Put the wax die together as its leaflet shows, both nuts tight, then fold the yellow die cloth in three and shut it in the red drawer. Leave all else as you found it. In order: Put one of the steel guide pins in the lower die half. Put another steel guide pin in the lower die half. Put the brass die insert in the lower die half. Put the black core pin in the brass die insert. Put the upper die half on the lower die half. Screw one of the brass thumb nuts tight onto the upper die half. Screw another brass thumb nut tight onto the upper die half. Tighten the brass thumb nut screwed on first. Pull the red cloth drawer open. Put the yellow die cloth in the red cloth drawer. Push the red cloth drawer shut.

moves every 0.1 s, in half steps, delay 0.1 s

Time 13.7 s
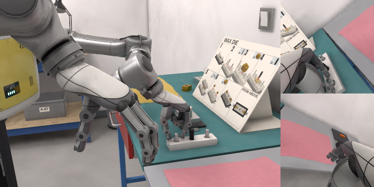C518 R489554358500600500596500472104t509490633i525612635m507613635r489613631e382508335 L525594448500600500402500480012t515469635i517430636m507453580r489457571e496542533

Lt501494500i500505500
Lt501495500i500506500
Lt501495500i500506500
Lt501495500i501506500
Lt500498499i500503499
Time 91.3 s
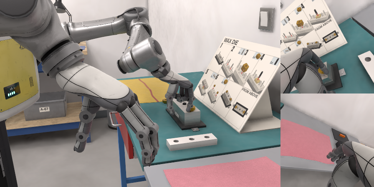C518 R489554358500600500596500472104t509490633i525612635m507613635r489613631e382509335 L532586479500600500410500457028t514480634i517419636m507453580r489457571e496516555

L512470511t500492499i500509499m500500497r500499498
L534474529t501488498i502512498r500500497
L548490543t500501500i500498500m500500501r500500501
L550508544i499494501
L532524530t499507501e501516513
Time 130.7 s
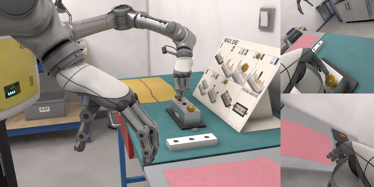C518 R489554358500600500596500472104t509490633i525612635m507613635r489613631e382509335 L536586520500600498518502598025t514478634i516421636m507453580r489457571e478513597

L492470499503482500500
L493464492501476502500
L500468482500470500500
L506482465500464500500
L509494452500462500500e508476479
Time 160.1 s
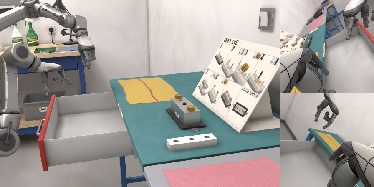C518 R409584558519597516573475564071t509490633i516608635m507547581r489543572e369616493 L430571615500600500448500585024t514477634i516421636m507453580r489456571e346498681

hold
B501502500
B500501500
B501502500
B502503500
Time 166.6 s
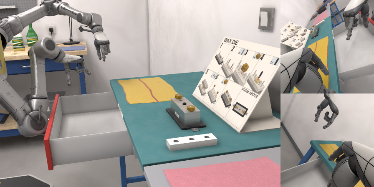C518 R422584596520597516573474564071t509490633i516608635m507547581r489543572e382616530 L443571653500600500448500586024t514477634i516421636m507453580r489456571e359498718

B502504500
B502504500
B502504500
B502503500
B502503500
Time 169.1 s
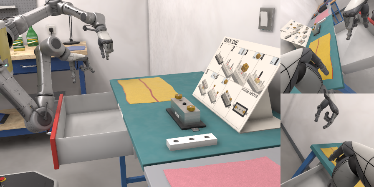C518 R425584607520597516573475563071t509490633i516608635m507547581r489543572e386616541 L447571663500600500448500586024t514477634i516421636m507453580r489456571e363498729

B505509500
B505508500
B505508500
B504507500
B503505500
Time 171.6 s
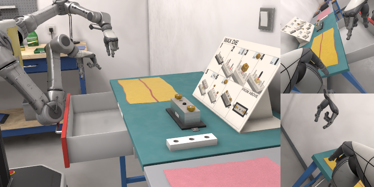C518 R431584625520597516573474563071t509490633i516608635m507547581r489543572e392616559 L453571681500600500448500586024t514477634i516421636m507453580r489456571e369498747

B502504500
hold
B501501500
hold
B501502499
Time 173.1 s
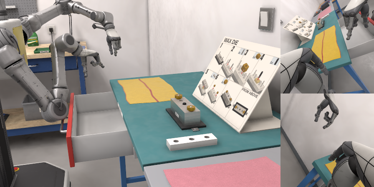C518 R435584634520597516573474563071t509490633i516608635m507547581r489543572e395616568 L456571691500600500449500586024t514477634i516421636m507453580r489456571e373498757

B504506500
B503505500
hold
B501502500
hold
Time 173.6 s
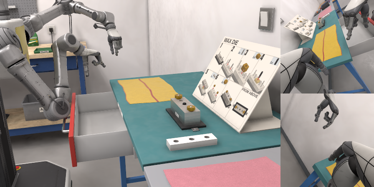C518 R436584637520597516573475563071t509490633i516608635m507547581r489543572e396616571 L457571693500600500449500586024t514477634i516421636m507453580r489456571e374498759

hold
hold
hold
R520498496498496501500t501505501i500499500e521488476 L503500479500502500500t500501500
R543498491497492503500t501509501i500496500e543474454 L510504460500504500500
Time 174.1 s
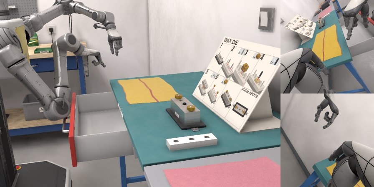C518 R437584637519597516572475564070t509491633i516607636m507547581r489543572e397615569 L458571693500600500449500586024t514477634i516421636m507453580r489456571e375498759

R573496486495488504500t502511501i500493500e550466454 L518506436500508500500
R592496483495486504500t502510500i500495499e549464465 L522508419500510500500
R603494484495484504500t502510500e549462470 L523508408502512499500
R607494483495482504500t502509500i500496499e550458475 L523510402502512499500
R610494483494482502500t502510500i500493500e551452479 L523510399500512500500
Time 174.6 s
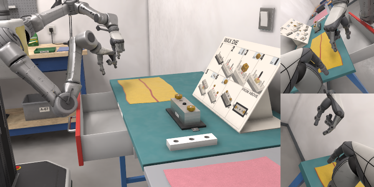C518 R460583634513598513564482575048t512508634i516597636m507547581r489543572e411605560 L463574672500600501457499590025t514478634i516421636m507453580r489456571e389498748

R610494483494482502500t502510500i500490500e552448486 L525510401499512498500
R610494483494482502500t502509500i500489500 L525512401499514498500
R610494483494482505500t501508500i500490500 L525512401499514498500
R610494483494484505500t500498500i500499500 L525510401499512498500e559522424
R609492484494484502500t500505499i500493499m500500498r500500499 L523510402499512498500e555520420
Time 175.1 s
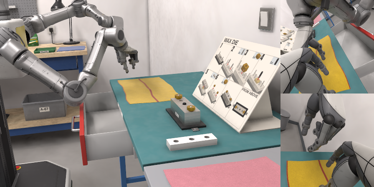C518 R486583630506600508553490584029t514520634i516583636m507547581r489543572e422593558 L470577648499600500467500594025t514478634i516421636m507453580r489456571e402502734

R609492484493482501500t500497500i500497500m500500499r501500500 L523510402499512498500
R610492486494482502500t500502500i500496500 L524512404500512497500
R610496486494482502500t500502500i500497500m500500501 L523516405500512497500
R606504487494482502500t501514498i501486497m500500498r499500498 L521526412499512498500e540540412
R583528488494486500500t500502500i499500500m500500501r499500500 L516544433499510498500e529544430
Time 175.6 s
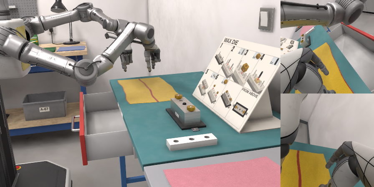C518 R518582625499600502536498593021t514524634i517575635m507547579r490543571e438564566 L477582620499600500479500598025t514478634i516421636m507453580r489456571e416510708

R557550492496492498500i500504500 L510558460
R529554496i499507501 L501554483
R507542502 L497538497
R497524500 L497518503
hold
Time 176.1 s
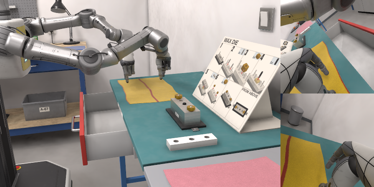C518 R526594624499600500533500594024t514523634i516579635m507547580r489543571e440560571 L479593615500600500481500598025t514478634i516421636m507453580r489456571e419518702

hold
hold
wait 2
R494496502 L495498504
hold
hold
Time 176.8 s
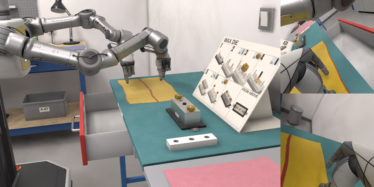C518 R526594624500600500533500594024t514523634i516579635m507547580r489543571e440560571 L479594615500600500481500598025t514478634i516421636m507453580r489456571e419518702

L497498503
hold
hold
L478498493
L457498485
L432498474e496468501
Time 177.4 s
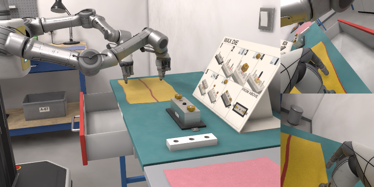C518 R526594624500600500533500594024t514523634i516579635m507547580r489543571e440560571 L475594614500600500481500598025t514478634i516421636m507453580r489456571e418516703

L414500466e493450492
L402502461500498500500
L398502460
L398504460
L398512462501500502500e498482480
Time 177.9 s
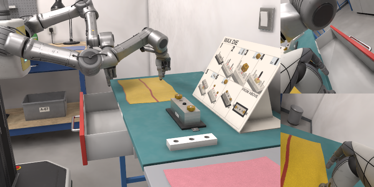C518 R526593624500600500533500594024t514523634i516579635m507547580r489543571e440560571 L451594604501600500480500598025t514478634i516421636m507453580r489456571e415497696

L410530467e513550512
L429548474e521592527
L453562483e519596518
L468568488e515594511
L478570490e511590506
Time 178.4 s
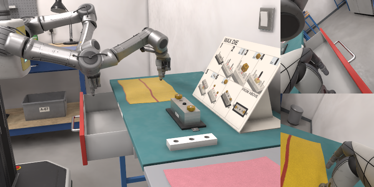C518 R526594624500600500533500594024t514523634i516579635m507547580r489543571e440560571 L435607598500600501480499598025t514478634i516421636m507453580r489456571e419516700

L481568493e507582505
L476552494e503568503
Re501496510 L468530494e500550506
L462510493e498536507
L458502492e498526504
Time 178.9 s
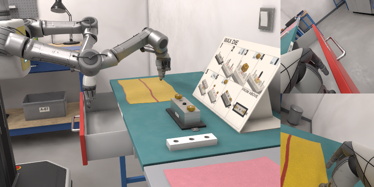C518 R526593624500600500533500594024t514523634i516579635m507547580r489543571e440560571 L428618596500600501480499598025t514478634i516421636m507453580r489456571e420532701

L447500491e498526501
L436498487498500501500i501500500e499526498
L426498485
L423498485
L423498485i501500500
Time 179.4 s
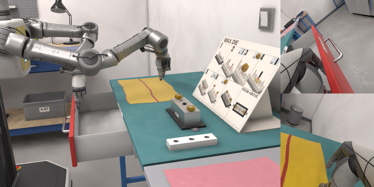C518 R526594624500600500533500594024t514523634i516579635m507547580r489543571e440560571 L413619593500600500479500598025t514478634i516421635m507453580r489456571e419541701

L424498484
L424498484i501500500
L426498485
L436498487
L451500490i501500500
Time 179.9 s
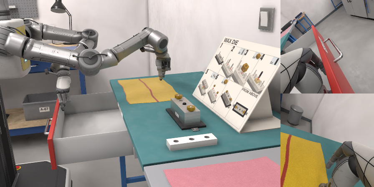C518 R526594624500600500533500594024t514523634i516579635m507547580r489543571e440560571 L395619589500600500479500598025t514478634i516421635m507453580r489456571e418550696

L472498495
hold
hold
hold
L503480503e505470503
L511462504
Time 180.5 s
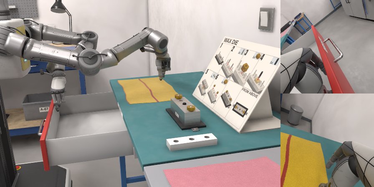C518 R526594624500600500533500594024t514523634i516579635m507547580r489543571e440560571 L392618588499600500480500598025t514478634i517421635m507453580r489456571e419549694

L521444506
L529436509i499500500
L547436514
L561444521
L576454526
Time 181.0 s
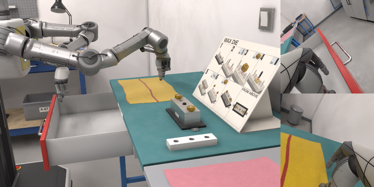C518 R526594624500600500533500594024t514523634i516579635m507547580r489543571e440560571 L401604590500600500480500598025t514478634i516421635m507453580r489456571e420531699

L589460531
L594464531500502500500e487416525
L596464533e485410516
L596466533e484416506
L596468533e485422498
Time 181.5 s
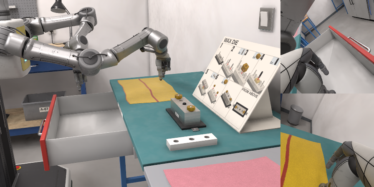C518 R526594624500600500533500594024t514523634i516579635m507547580r489543571e440560571 L425594598499600500481500598025t514478634i516421635m507453580r489456571e417510705

L599474533
L599480533500500497500
L599488533
L597494534
L597502537
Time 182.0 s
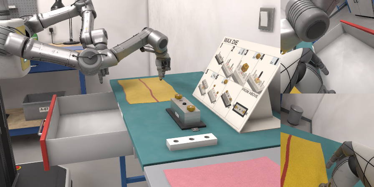C518 R526594624500600500533500594024t514523634i516579635m507547580r489543571e440560571 L452589607500600500481500598025t514478634i516421635m507453580r489456571e415504705

L596506536
L590506533e515564490
L580506528e513552481
L554510519
L529516512
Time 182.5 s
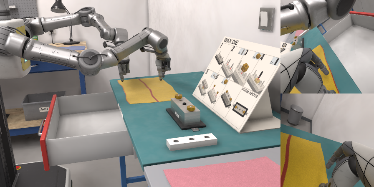C518 R526594624500600500533500594024t514523634i516579635m507547580r489543571e440560571 L476591615499600500481500598025t514478634i516421635m507453580r489456571e418518703

L510512505
L501504502
L497498500
hold
hold
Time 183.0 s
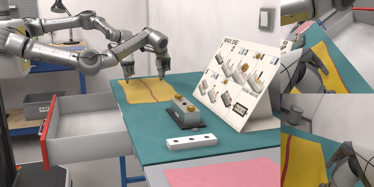C518 R526594624500600500533500594024t514523634i516579635m507547580r489543571e440560571 L479593615500600500481500598025t514478634i516421635m507453580r489456571e419520703

hold
R496508501 L497508503
R496518501 L497518503
R496524501 L497524500
R497522503 L497524500497500500500
R494522502 L496522501
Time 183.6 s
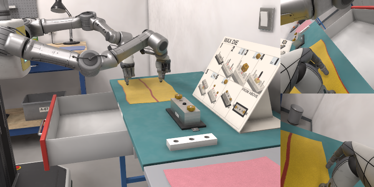C518 R526598624500600500533500594024t514523634i516579635m507547580r489543571e439562571 L479597615500600500481500598025t514478634i516421635m507453580r489456571e419523703

R494518502 L497518503
R496510501 L496510501
L497504500
hold
Lt500499500
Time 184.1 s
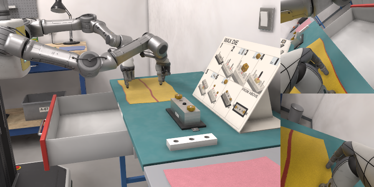C518 R526600625500600500533500594024t514522634i516579635m507547580r489543571e439563572 L479600615500600499481501598025t514478634i516421635m507453580r489456571e419525703

Rt500502500i500499500 Li500502500
Rt501505500i500495500 Lt501495500i500505500
hold
Rt501505500i500495500 Li500505500
Rt501504500i500495500 Lt500496500i500505500
Rt501504500i500495500 Li500505500
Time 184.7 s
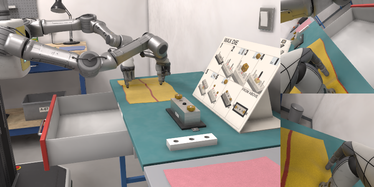C518 R526600625500600500533500594018t515526634i516574635m507547580r489543571e439563572 L479600615500600499481501598019t515474634i516425636m507453580r489456571e419525703

Rt501504500i500495500 Lt501496500i501506500
Rt501505500i501494500 Lt501496500i501506500
Rt501505500i501494500 Lt501496500i501506500
Rt501505500i501494500 Lt501496500i501506500
Rt501505500i500494500 Lt501496500i501506500
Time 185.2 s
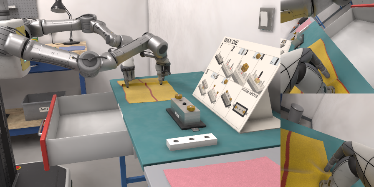C518 R526600625500600500533500594010t515530635i517566636m507547580r489543571e439563572 L479600615500600499481501598010t515468634i517432636m507453580r489456571e419525703

Rt501506500i500494500 Li501507499
Rt501506500i500494500 Lt501496500i501507499
Rt501507500i501494500 Li501506500
Rt500501499i501493499 Lt501496500i501505500
R497506500i501493499 Lt501496500i501506500
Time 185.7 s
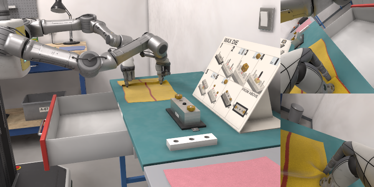C518 R526600624500600500533500594001t516534635i518557636m507547580r489543571e439563572 L479600615500600499481501598000t516463634i517440636m507453580r489456571e419525703

Ri501494498 Li501507499
Rt500502500i500499500 Lt501496500i501507498
Rt502514497i502491497m500500498r500500499 Lt501495500i501507498
Rt503525493i504483492m500500496r500500497 Li501503499
Rt504532488i505474486 Lt501494498i502509497
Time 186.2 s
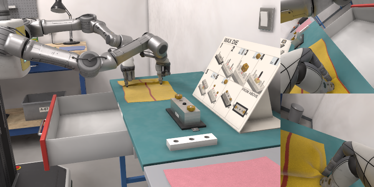C518 R526600625500600500533500594000t516535634i519551634m507547578r489543570e439563572 L479600615500600499481501598000t517460635i517442636m507453580r489456571e419525703

Rt504532488m500500497r500500497 Lt502483493i504520492m500500497r500500497
Rt504532488m500500497r500500497 Lt503473488i505530486
Rt504532487m500500497r500500497 Lt503471487i506531485m500500496r500500497
Rt504532487i506473485m500500497r500501497 Lt503471488m500500497r500500497
Rt504532487m500500497r500501497 Lt503471488m500500497r500500497
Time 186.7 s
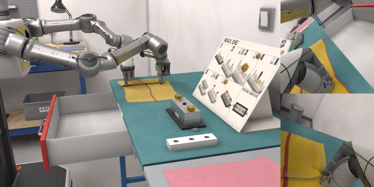C518 R526600625500600500533500594000t516536635i519551634m507547573r489544565e439563572 L479600615500600499481501598000t517459634i518446635m507453575r489456567e419525703

Rt504532487m500500497r500501497 Lt503471488m500500497r500500497
Rt504532487i506473485m500500497r500501497 Lt503471487m500500497r500499497
Rt504532487m500501497 L497506503t503471487m500500497r500499497
Rt504532487r500501498 Lt503471487m500500497r500499497
Rt504532487m500501498r500501499 Lt503471487m500500497
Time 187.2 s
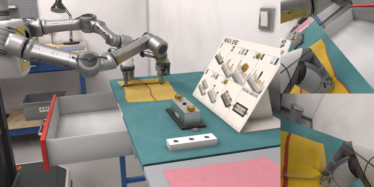C518 R526600625500600500533500594000t516536635i519551634m507548569r489545561e439563572 L479600615500600499481501598000t517459634i518446635m507453571r489455562e419525703

Rt504532487m500501499r500501499 Lt503471487m500499497r500499498
Rt504532487 Lt503471487
R499502498t504532487 L497502500t503471487m500499499r500498499
R499486490t504532487 L498488494501500502500t503471487e502492487
R498468480t504532487 L498468483503500500500t503471487
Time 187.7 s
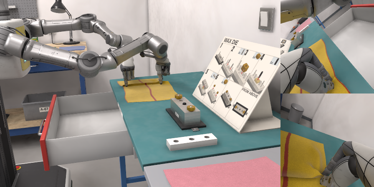C518 R526600624500600500533500594000t516537635i519551634m507549568r489546560e439563571 L479599615500600499481501598000t517459634i518445635m507452568r489453560e419524702

R498446470t504532487 L499446472t503471487
R497430463t504532487 L497432463t503471487
R499416456t504532487 L499418456t503471487e502468463
R499410453t504532487 L497410452t503471487e503462455
R496406450t504532487 L496406450t503471487e500458452
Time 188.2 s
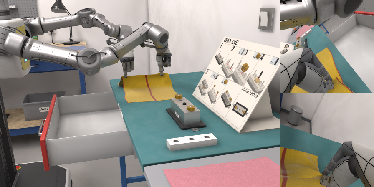C518 R526582614500600500533500594000t516537635i519551634m507549568r489546560e441556564 L479582605500600500481500598000t517459634i518445635m507451568r489453560e420514694

R492406448t504532487 L493404450t503471487e497460454
R486404451500500497500t504532487 L485406449t503471487e496460456
R477404453500500494500t504532487 L479406452t503471487e493456458
R469406453502500493500t504532487 L473408454t503471487e490456461
R465408454502500493500t504532487 L467408454t503471487e488456462
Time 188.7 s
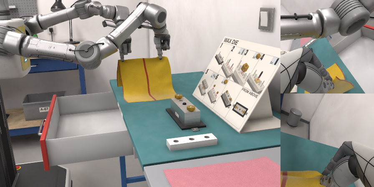C518 R524560602504600501533498594000t516537635i519551634m507549568r489546560e442549556 L476560593500600500481500598000t517459634i518445635m507451568r489453560e418503686

R465408454502500493500t504532487 L465408454t503471488e487458461
R466408455501500492500t504532487 L466408455t503471487e486460459
R467414457502498493500t504532487 L466414458t503471487e484462458
R468418461502498493500t504532487e494456454 L468420461t503471487e484468458
R474436470500500494500t504532487e494460457 L476436470t503471487e488478465
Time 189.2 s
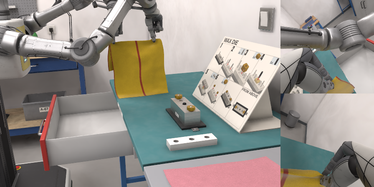C518 R515535589512599503532494594000t516537635i519551634m507549568r489546560e441542543 L468535580500600501481500598000t517459634i518445635m507451568r489453560e413488675

R481456479t504532487e496472474 L481456479t503471487e493488474
R491478492t504532487 L489478491t503471487e498498483
R497492500t504532487 Lt503471487e501504492
Rt504532487 Lt503471487
R497498503502500499500t504532487 Lt503471487
